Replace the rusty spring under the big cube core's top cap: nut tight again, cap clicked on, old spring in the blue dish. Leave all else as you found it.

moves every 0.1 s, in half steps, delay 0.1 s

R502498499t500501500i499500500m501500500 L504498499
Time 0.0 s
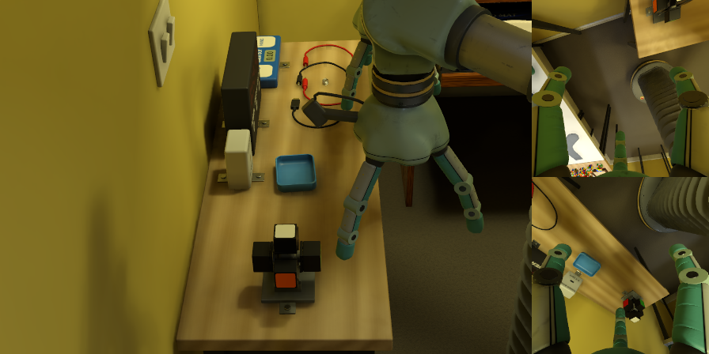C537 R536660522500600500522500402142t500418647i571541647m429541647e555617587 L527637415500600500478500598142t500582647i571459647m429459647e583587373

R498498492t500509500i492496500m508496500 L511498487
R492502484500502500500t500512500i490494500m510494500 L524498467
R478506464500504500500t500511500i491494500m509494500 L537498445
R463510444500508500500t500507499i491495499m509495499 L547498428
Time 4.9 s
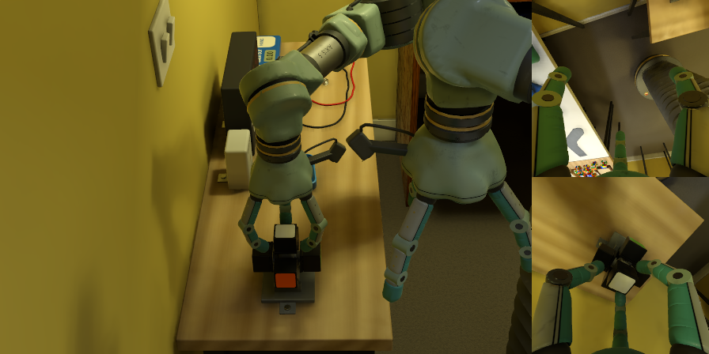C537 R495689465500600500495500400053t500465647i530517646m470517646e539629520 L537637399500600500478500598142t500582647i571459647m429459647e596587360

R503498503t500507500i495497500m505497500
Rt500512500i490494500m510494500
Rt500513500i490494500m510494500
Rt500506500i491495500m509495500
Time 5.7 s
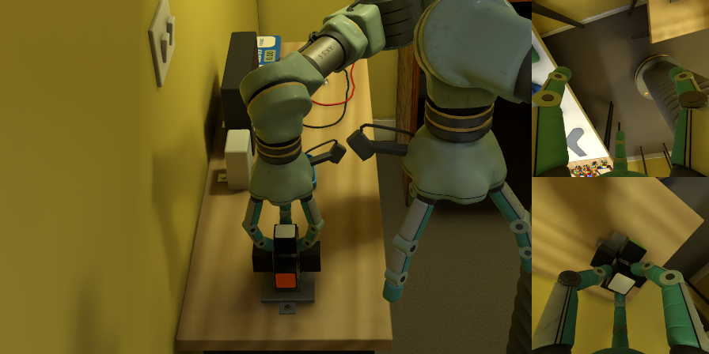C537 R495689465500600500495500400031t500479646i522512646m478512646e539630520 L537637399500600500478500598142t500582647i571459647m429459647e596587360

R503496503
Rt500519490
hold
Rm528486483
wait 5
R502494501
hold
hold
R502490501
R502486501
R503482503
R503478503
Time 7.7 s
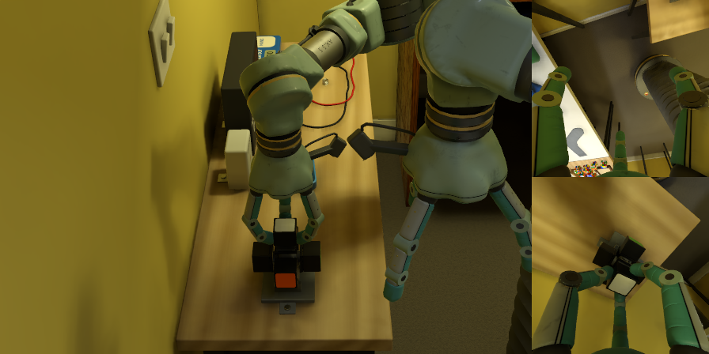C537 R495686465500600500495500400029t500481645i522512646m479511646e539628521 L537637399500600500478500598142t500582647i571459647m429459647e596587360

hold
R503496503
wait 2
R503486503t500517492i472487485m526488486
R503476503t500514493i475489487m524490488
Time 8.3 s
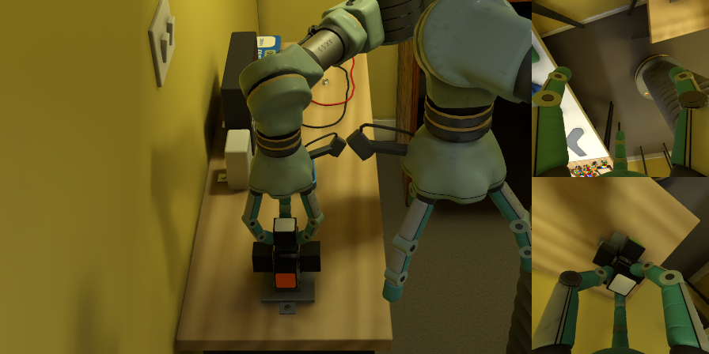C537 R495686465500600500495500400029t500481645i522512646m479511646e539628521 L537637399500600500478500598142t500582647i571459647m429459647e596587360

R506460509t500513494i477490488m522491489
R511454518t500511495i479491490m520492491
R522462538i480492490m519493491
R535478557t500510496i480492491m519493492
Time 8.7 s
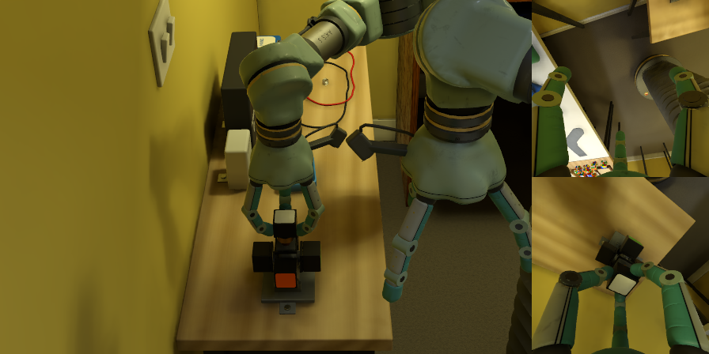C537 R495682466500600500495500400030t500481645i522512646m479512646e538625522 L537637399500600500478500598142t500582647i571459647m429459647e596587360

R547504577t500509496i481493491m518494492
R554528589i481493492e506542604
R555554593
R554572589
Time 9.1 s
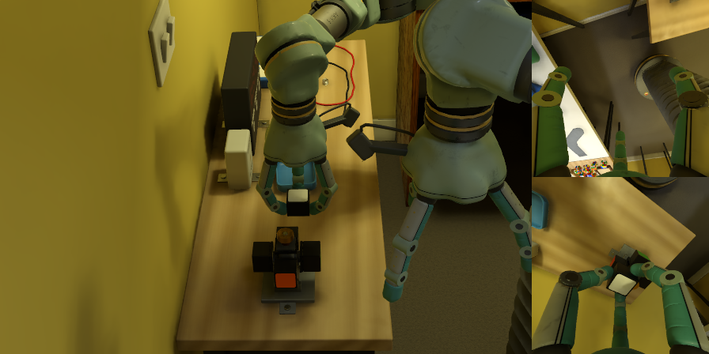C537 R501681476499600500495500400030t500480645i522513646m479512646e538627536 L537637399500600500478500598142t500582647i571459647m429459647e596588360

R546586575
R538594558t500508496i482493492
R527592541
R517586527
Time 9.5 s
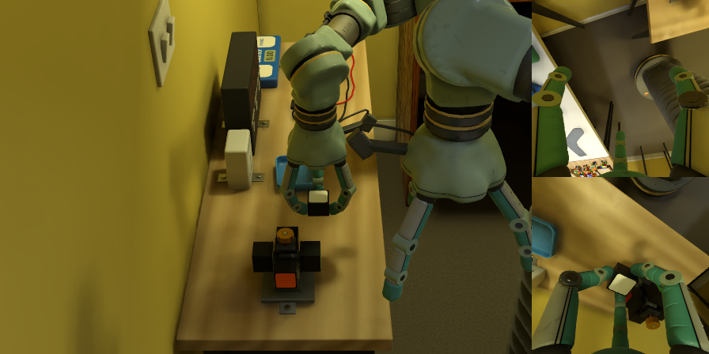C537 R508694488500600500495500400030t500481645i522513646m479512646e542637551 L537637399500600500478500598142t500582647i571459647m429459647e596588360

R510570514t500508497
R506556507
R505538503e505516495
R502524501t500506498i486495495m514496495e500504494
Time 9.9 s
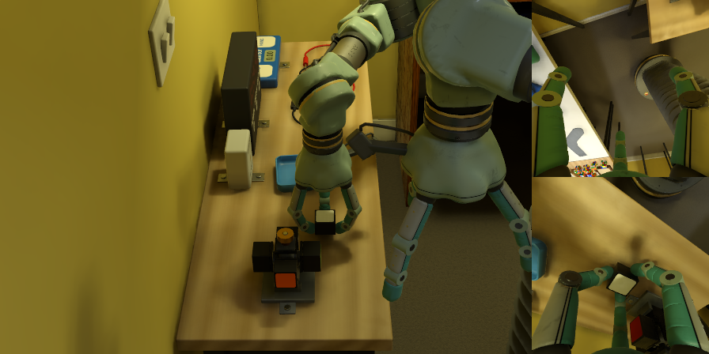C537 R510706492500600500495500400030t500480645i522513646m479512646e545645553 L537637399500600500478500598142t500582647i571459647m429459647e596588360

R502512501t500502499i495498498m505499498e498498494
Rt500499500i501500500m499500500
Rt500498500i502501500m498501500
Rt500497500i502502500m498501500
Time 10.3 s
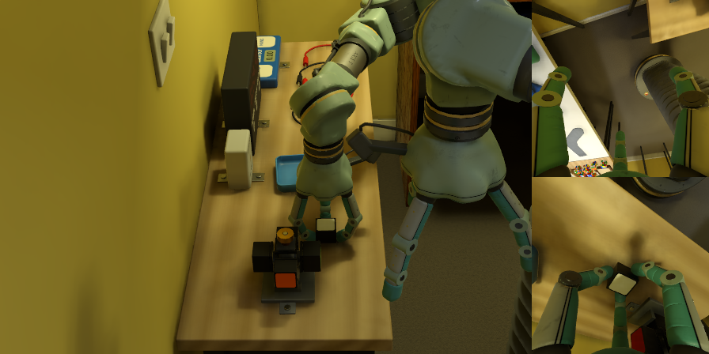C537 R511710492500600500495500400033t500479645i523513647m478513646e545645553 L537637399500600500478500598142t500582647i571459647m429459647e595587360

Rt500496500i503502500m497502500
Rt500489501i507504500m493505500
Rt500490501i505503500m494504500
Rt500492501
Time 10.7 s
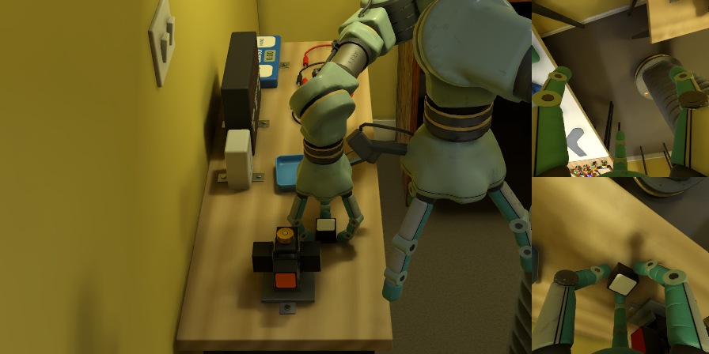C537 R511710492500600500495500400043t500473646i527515647m474515646e545645553 L537637399500600500478500598142t500582647i571459647m429459647e595587360

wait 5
R502498499
hold
R502500499
hold
hold
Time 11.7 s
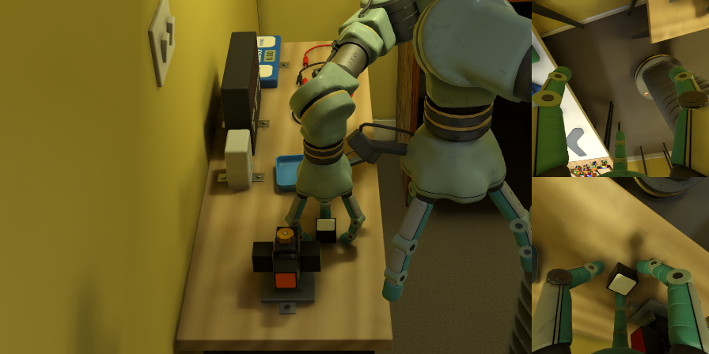C537 R511710491500600500495500400053t500466647i530517646m470518646e545645553 L537637399500600500478500598142t500582647i571459647m429459647e596587360

R500484500
R500468500500502500500
R500444500500504500500
R499428498500510500500t500505500i496498500m503498500
R495420487500522500500m509495500
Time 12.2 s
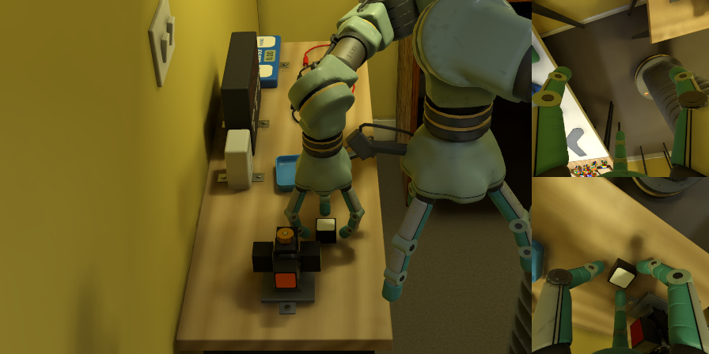C537 R510705491500600500494500400053t500466647i530517647m470517646e544643553 L537637399500600500478500598142t500582647i571459647m429459647e596587360

R489422474500536500500t500505500i496498500m505497500
R482426461500544500500t500505500i496498500m504498500
R476430455500550500500t500504500i496498500m503498500
R473434451500552500500t500503500i496498500
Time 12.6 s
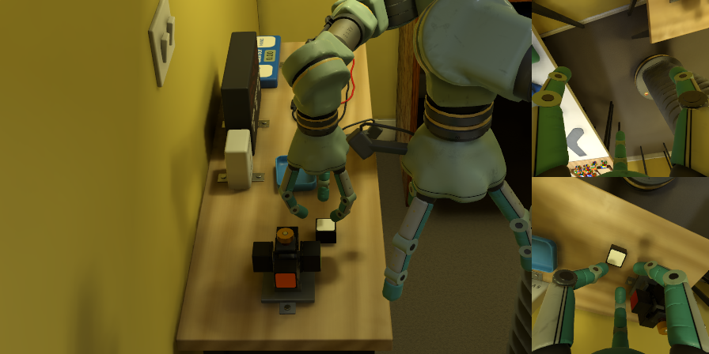C537 R508693487500600500475500403040t500473647i525515647m476514646e542637550 L537637399500600500478500598142t500582647i571459647m429459647e596587360

R472438447500552500500t500504499i495497499m505497499
R469442446500552500500t500501500i498499500m501500500
R469444444500552500500
R466448441498550501500
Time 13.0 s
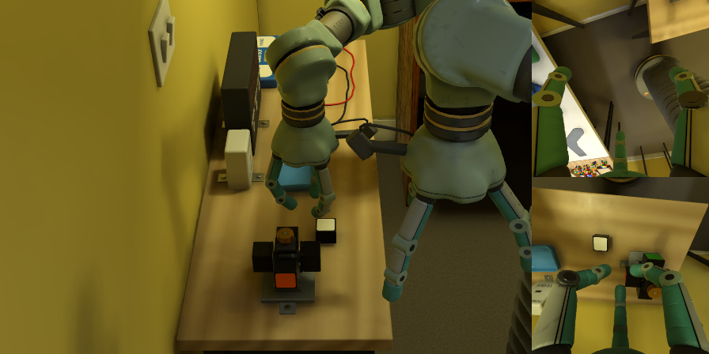C537 R503684479500600500449501414032t500476646i521512646m479512646e539632541 L537637399500600500478500598142t500582647i571459647m429459647e596587360

R467454438499550502500
R468466440501548502500
R471482445501544502500
R479498460500536500500
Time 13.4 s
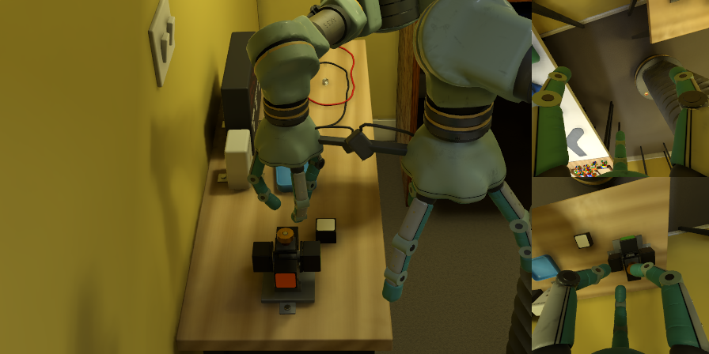C537 R497677469500600500427500431033t500476647i521513646m479513646e538627528 L537637399500600500478500598142t500582647i571459647m429459647e596587360

R488510476500526500500
hold
hold
hold
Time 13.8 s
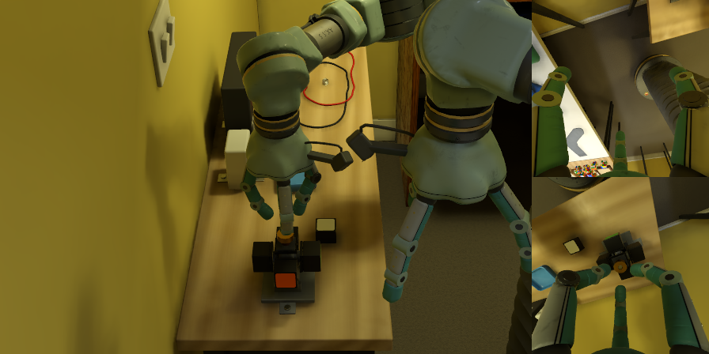C537 R495678465501600501419501442033t500476647i521513646m479513646e539626519 L537637399500600500478500598142t500582647i571459647m429459647e596587360

R503500503
hold
hold
hold
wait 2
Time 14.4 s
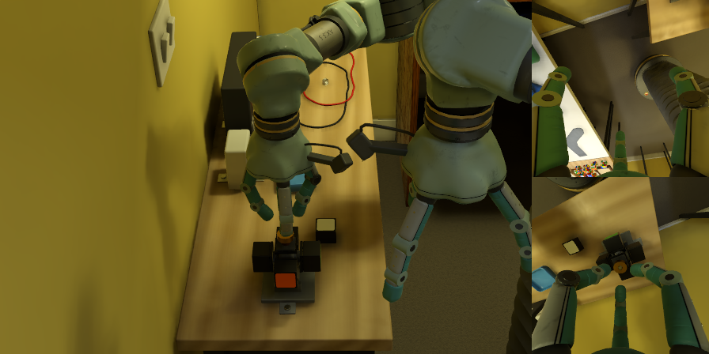C537 R495679465500600500418501442033t500476647i521513646m479513646e539627519 L537637399500600500478500598142t500582647i571459647m429459647e596587360

R503496503
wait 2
R503504503498502501500
R503514503
R503526503500504500500
R503532503500504500500
R503534503
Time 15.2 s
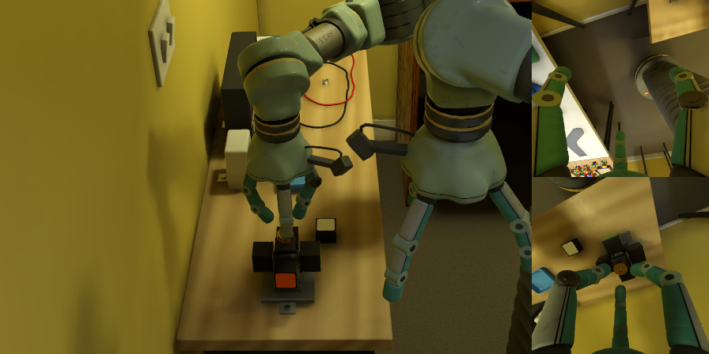C537 R495681465500600500418500443033t500476647i521513646m479513646e539628520 L537637399500600500478500598142t500582647i571459647m429459647e596587360

R503530503
R503522503
R503514503
hold
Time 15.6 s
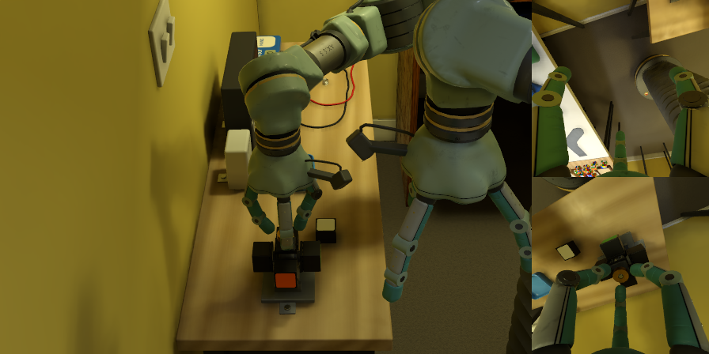C537 R495686465500600500417500444033t500476647i521513646m479513646e540631520 L537637399500600500478500598142t500582647i571459647m429459647e596587360

hold
hold
R502498501t500505500i496498500m504498500
hold
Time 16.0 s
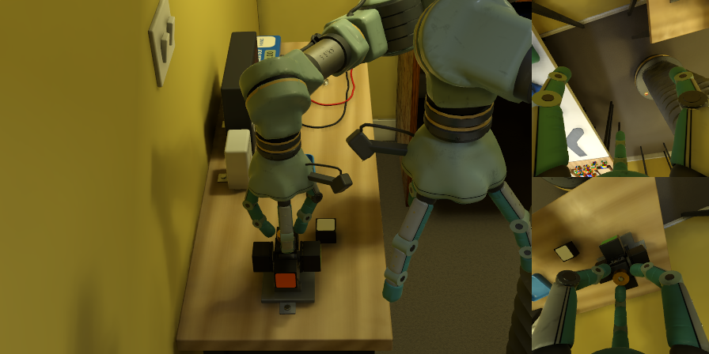C537 R495687465500600500417500444033t500476647i521512646m479513646e540632520 L537637399500600500478500598142t500582647i571459647m429459647e596587360

Rt500505500i496497500m504497500
Rt500505500i496497500m504497500
Rt500505500i496497500m504497500
Rt500500499i498499500m504498500
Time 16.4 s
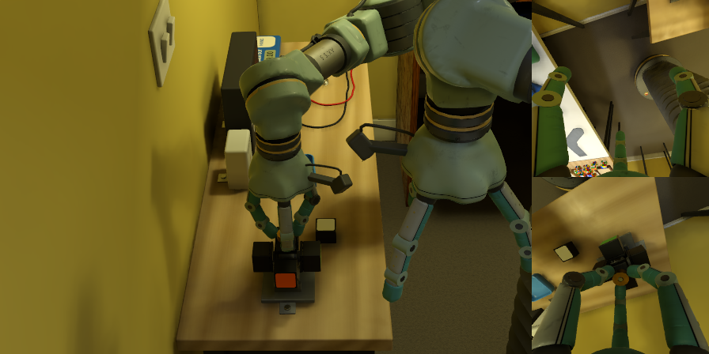C537 R495687465500600500417500444022t500482647i517510647m484510647e540632519 L537637399500600500478500598142t500582647i571459647m429459647e596587360

Rt500504498i495497498m505497498
Rt500511495i487492493m512493493
Rt500517491i479488487m519489487
Rt500518491i478488486m520488487
R503496503500494500500
R503496503501484502500
